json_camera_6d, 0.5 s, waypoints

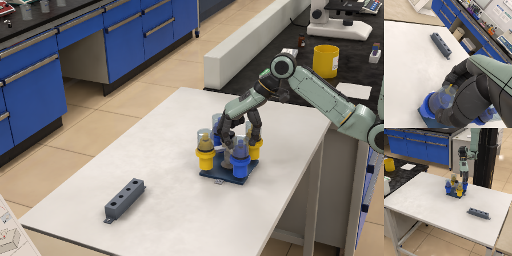R 145 40 1600, 3 89 46, -100 4 0, 46, tips 20 21 148, 32 86 150, 7 86 150, -14 52 67. Base. Camera 1755, -3 -89 -46
{"arm": {"position": [0.145, 0.040, 1.600], "rotation": [0.023, 0.461, -0.887, -0.999, 0.040, -0.005], "gripper": 0.046, "thumb": [0.020, 0.021, 0.148], "index": [0.032, 0.086, 0.150], "middle": [0.007, 0.086, 0.150], "ring": [-0.014, 0.052, 0.067]}, "base": [0.000, 0.000, 0.000]}

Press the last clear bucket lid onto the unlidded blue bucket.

{"arm": {"position": [0.143, 0.008, 1.580], "rotation": [0.021, 0.461, -0.887, -0.999, 0.038, -0.004], "gripper": 0.066, "thumb": [0.020, 0.011, 0.149], "index": [0.031, 0.098, 0.150], "middle": [0.008, 0.099, 0.150], "ring": [-0.014, 0.049, 0.074]}, "base": [0.000, 0.000, 0.000]}
